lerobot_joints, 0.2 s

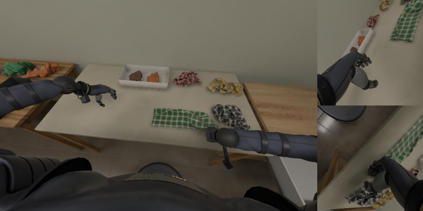R joints 67 62 -111 135 26 -80 -6, 358 -300 882, 34 -74 -58, 21 66 -72, 30, tips 15 24 124, 21 70 125, 4 70 126, -12 70 122, -28 72 109. L joints 98 86 -117 115 86 -36 -6, 454 350 972, 0 0 -100, -83 56 0, 59, tips 14 -10 124, 21 -84 125, 4 -84 125, -13 -85 122, -28 -87 110. Torso joints 764. Base. Head 8 55. Camera 122 10 1465, 57 8 -82, 14 -99 0
{"right_j1.pos": 67.0, "right_j2.pos": 61.8, "right_j3.pos": -110.7, "right_j4.pos": 134.6, "right_j5.pos": 26.1, "right_j6.pos": -80.1, "right_j7.pos": -6.4, "right_grip.pos": 32, "right_thumb_x.pos": 14.7, "right_thumb_y.pos": 24.2, "right_thumb_z.pos": 123.9, "right_index_x.pos": 20.8, "right_index_y.pos": 69.7, "right_index_z.pos": 125.0, "right_middle_x.pos": 4.3, "right_middle_y.pos": 69.5, "right_middle_z.pos": 125.8, "right_ring_x.pos": -12.5, "right_ring_y.pos": 69.7, "right_ring_z.pos": 121.6, "right_little_x.pos": -27.5, "right_little_y.pos": 71.7, "right_little_z.pos": 109.3, "left_j1.pos": 97.8, "left_j2.pos": 86.3, "left_j3.pos": -116.6, "left_j4.pos": 115.5, "left_j5.pos": 86.1, "left_j6.pos": -35.9, "left_j7.pos": -5.9, "left_grip.pos": 62, "left_thumb_x.pos": 14.4, "left_thumb_y.pos": -9.9, "left_thumb_z.pos": 124.4, "left_index_x.pos": 20.9, "left_index_y.pos": -83.9, "left_index_z.pos": 125.3, "left_middle_x.pos": 3.8, "left_middle_y.pos": -84.2, "left_middle_z.pos": 125.3, "left_ring_x.pos": -12.9, "left_ring_y.pos": -84.5, "left_ring_z.pos": 121.6, "left_little_x.pos": -28.1, "left_little_y.pos": -86.9, "left_little_z.pos": 109.6, "t1.pos": 764.1, "forward.pos": 0.0, "left.pos": 0.0, "turn_left.pos": 0.0, "pan.pos": 7.9, "tilt.pos": 55.0}

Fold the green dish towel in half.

{"right_j1.pos": 67.5, "right_j2.pos": 64.8, "right_j3.pos": -107.4, "right_j4.pos": 134.5, "right_j5.pos": 31.6, "right_j6.pos": -76.3, "right_j7.pos": -2.8, "right_grip.pos": 32, "right_thumb_x.pos": 14.7, "right_thumb_y.pos": 23.5, "right_thumb_z.pos": 124.2, "right_index_x.pos": 20.7, "right_index_y.pos": 69.7, "right_index_z.pos": 125.0, "right_middle_x.pos": 4.2, "right_middle_y.pos": 70.1, "right_middle_z.pos": 125.7, "right_ring_x.pos": -12.4, "right_ring_y.pos": 70.2, "right_ring_z.pos": 121.6, "right_little_x.pos": -27.6, "right_little_y.pos": 71.7, "right_little_z.pos": 109.2, "left_j1.pos": 97.8, "left_j2.pos": 86.3, "left_j3.pos": -116.6, "left_j4.pos": 115.5, "left_j5.pos": 86.1, "left_j6.pos": -35.9, "left_j7.pos": -5.9, "left_grip.pos": 62, "left_thumb_x.pos": 14.5, "left_thumb_y.pos": -9.7, "left_thumb_z.pos": 124.4, "left_index_x.pos": 20.9, "left_index_y.pos": -84.1, "left_index_z.pos": 125.3, "left_middle_x.pos": 3.9, "left_middle_y.pos": -84.7, "left_middle_z.pos": 125.4, "left_ring_x.pos": -12.8, "left_ring_y.pos": -84.7, "left_ring_z.pos": 121.6, "left_little_x.pos": -28.0, "left_little_y.pos": -86.9, "left_little_z.pos": 109.6, "t1.pos": 764.1, "forward.pos": 0.0, "left.pos": 0.0, "turn_left.pos": 0.0, "pan.pos": 8.0, "tilt.pos": 55.0}
